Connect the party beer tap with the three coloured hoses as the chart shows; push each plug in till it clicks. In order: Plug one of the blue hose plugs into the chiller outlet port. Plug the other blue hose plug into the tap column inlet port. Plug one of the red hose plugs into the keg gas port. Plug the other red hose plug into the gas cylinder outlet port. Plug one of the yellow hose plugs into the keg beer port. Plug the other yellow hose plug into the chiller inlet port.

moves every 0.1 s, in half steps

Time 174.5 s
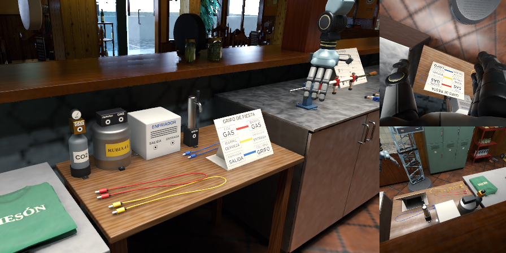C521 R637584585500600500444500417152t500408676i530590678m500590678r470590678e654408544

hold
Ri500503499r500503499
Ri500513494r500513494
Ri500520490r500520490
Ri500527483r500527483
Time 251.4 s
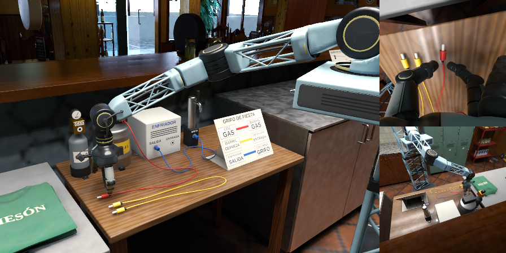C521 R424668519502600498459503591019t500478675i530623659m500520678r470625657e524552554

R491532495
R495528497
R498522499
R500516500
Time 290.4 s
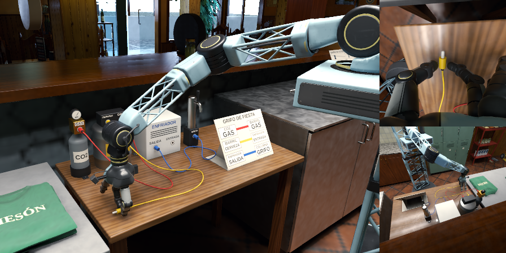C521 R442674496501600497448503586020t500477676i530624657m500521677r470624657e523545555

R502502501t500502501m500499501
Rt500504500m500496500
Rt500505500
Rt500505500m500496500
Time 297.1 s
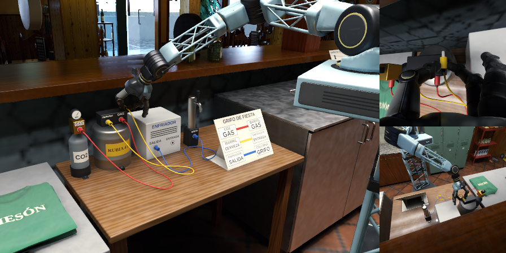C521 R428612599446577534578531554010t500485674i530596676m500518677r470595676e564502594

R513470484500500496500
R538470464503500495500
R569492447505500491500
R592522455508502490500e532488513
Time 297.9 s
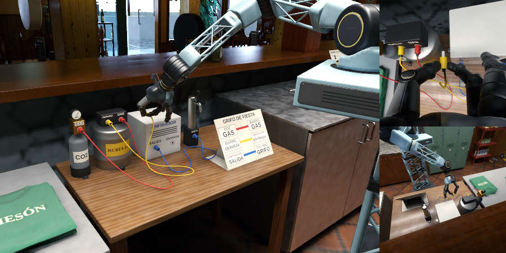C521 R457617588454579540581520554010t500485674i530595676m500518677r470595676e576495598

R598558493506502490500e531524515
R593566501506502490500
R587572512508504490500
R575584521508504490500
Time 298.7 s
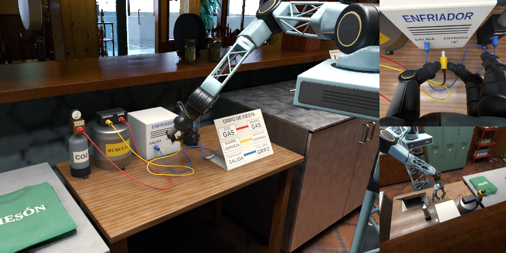C521 R488650595466580549585504553010t500485674i530595676m500518677r470595676e584513602

R525584546506502494500
R511560545
R497536537
R493514521
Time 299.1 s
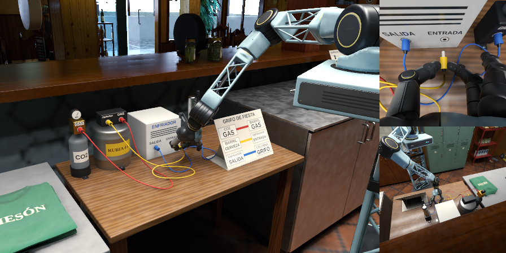C521 R490663604468580551585500552010t500485674i530595676m500518677r470595676e584522602

hold
R500498500
hold
R499500502
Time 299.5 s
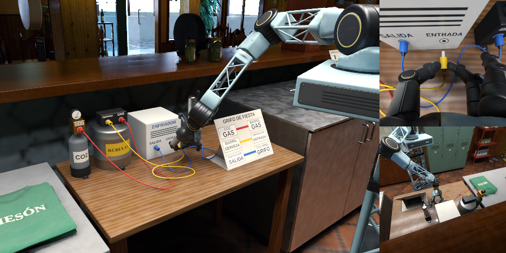C521 R490664605468580551585500552010t500485674i530595676m500518677r470595676e584522602

R495498509498500499500
R492494518
R490492522498500499500
R490496517
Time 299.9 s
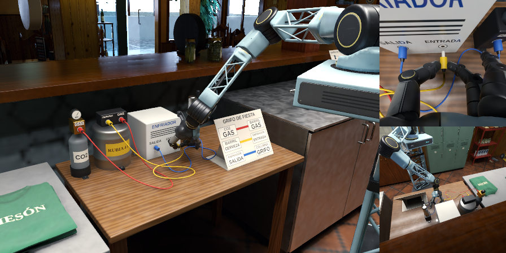C521 R489663609469581550585500552010t500485674i530595676m500518677r470595676e583521602

R491498511
R493500508
R497500505
hold
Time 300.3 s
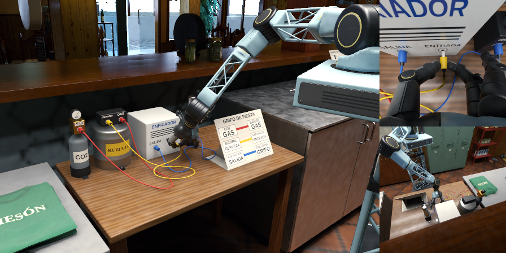C521 R487663610469581550585500552010t500485674i530595676m500518677r470595676e582520602

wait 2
R498500499500498500500
R495500502498498499500
R490500510
R486498517
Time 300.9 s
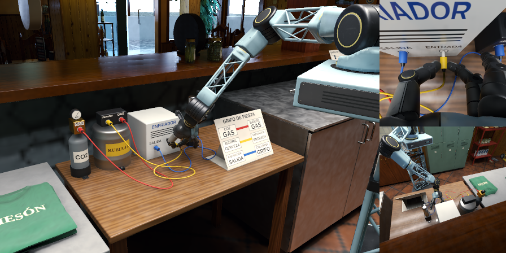C521 R486663611469581549585500553010t500485674i530595676m500518677r470595676e582520601

R488498518e500502500
R489498517
R490500515
R487498516
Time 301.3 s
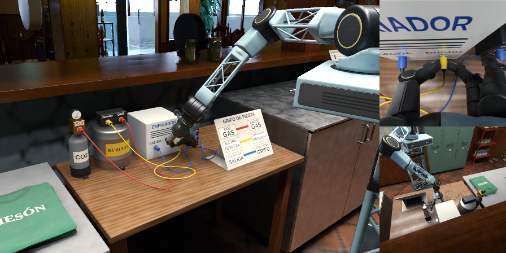C521 R485663613469582549585500553010t500485674i530595676m500518677r470595676e581520601

R489498517
R489498517
R489498517
hold
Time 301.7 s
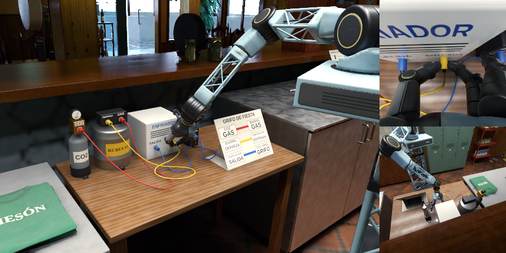C521 R484663614469582549585500553010t500485674i530595676m500519677r470595676e581520601

hold
R496500507
R498500503
R500500500
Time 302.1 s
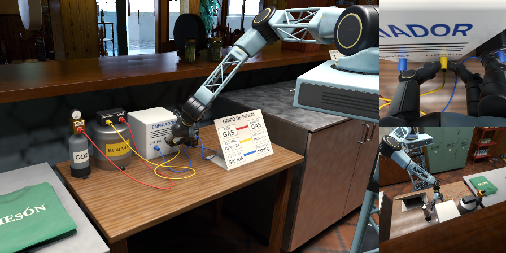C521 R484663614469582549585500553010t500485674i530595676m500519677r470595676e581520601

R502500497
R502500497
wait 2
Rt500515493m500473488
Rt500501500m500499500
Rt500499500m500500501
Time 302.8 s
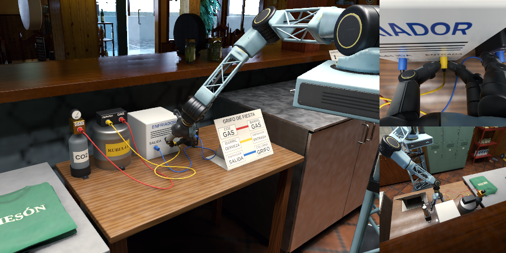C521 R484663614469581549585500553013t500484675i530595676m500520678r470595676e581520601

Rm500500499
Rt500499499m500499499
Rm500500499
hold
Rt500499500m500499499
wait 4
R505490496
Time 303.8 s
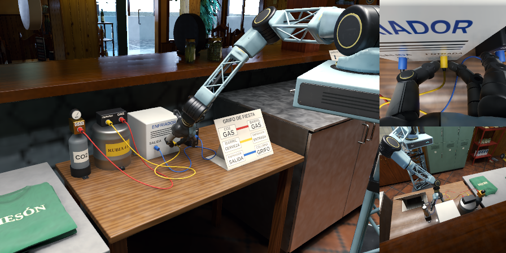C521 R485663614469581549585500553017t500482674i530595676m500522678r470595676e581520601

R513476484m500498499
R523458471m500498500
R529442461t500498501i500511494r500511494
R530438459t500496501i500517491m500500501r500519489e526450507
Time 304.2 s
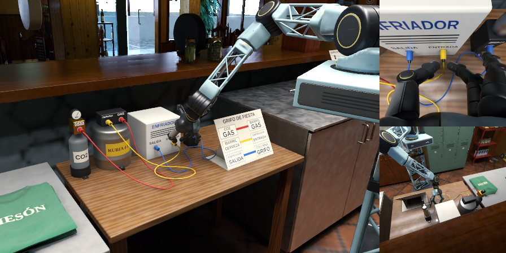C521 R489653607468581549585501553016t500481674i530601673m500520678r470601673e584513602

R527444467i500520487r500520488
R519464478t500497501i500514490m500501500r500517488
R508484490t500498501i500510492r500511492
Ri500509493r500508494
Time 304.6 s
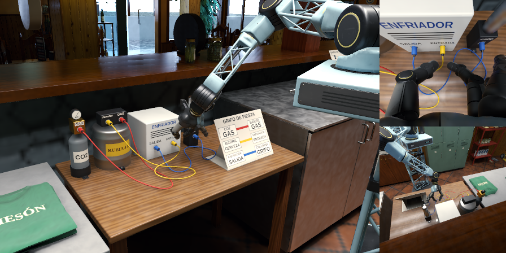C521 R492647603469581549585500553020t500478675i530620661m500521678r470622660e588507603

hold
Ri500503497
Rt500499500
Ri500501499
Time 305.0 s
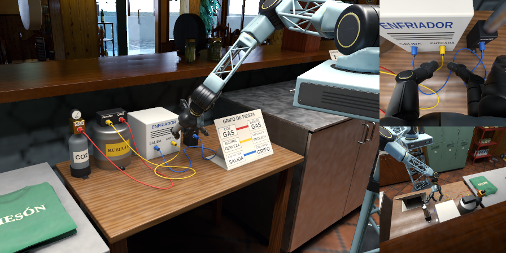C521 R492647603469581549585500553020t500477676i530621660m500521678r470624657e587507603

Ri500505496r500500499
Ri500505496
Ri500502498r500502498
Rr500503497
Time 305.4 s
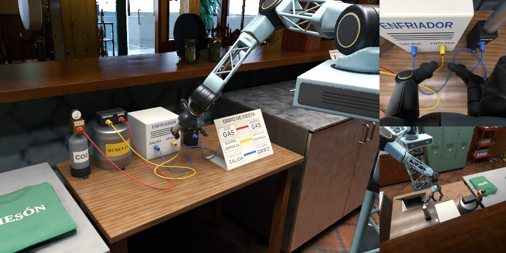C521 R492647603469581549585500553021t500477676i530624658m500521678r470621660e587507603

Rr500503497
Ri500502498r500505496
Ri500503497r500503497
hold
Rr500504496
hold
Rr500505496
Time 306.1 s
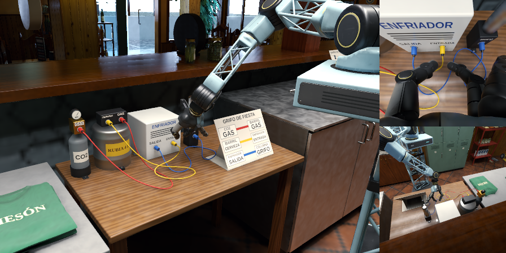C521 R492647603469581549585500553021t500477676i530622659m500521678r470621661e587507603

Rr500505496
hold
Rr500501499
Rr500501499
done
